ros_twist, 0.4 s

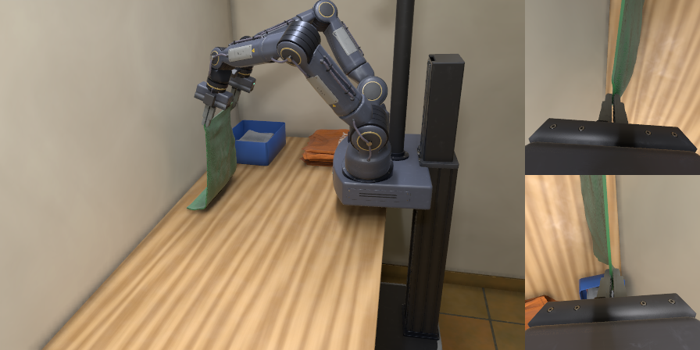R 575 -113 321, 37 -2 -93, 93 -5 37, 3. L 588 142 334, 37 -2 -93, -93 6 -37, 3. Base. Camera 47 1543 809, 23 -88 -41, -97 -23 -5

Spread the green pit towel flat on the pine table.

right_twist: {linear: {x: -0.124, y: 0.006, z: -0.101}, angular: {x: 0.01, y: 0.19, z: -0.01}}
right_gripper: {position: 0.005}
left_twist: {linear: {x: -0.130, y: 0.007, z: -0.104}, angular: {x: 0.01, y: 0.19, z: 0.02}}
left_gripper: {position: 0.004}
cmd_vel: {linear: {x: 0.000, y: 0.000}, angular: {z: 0.000}}
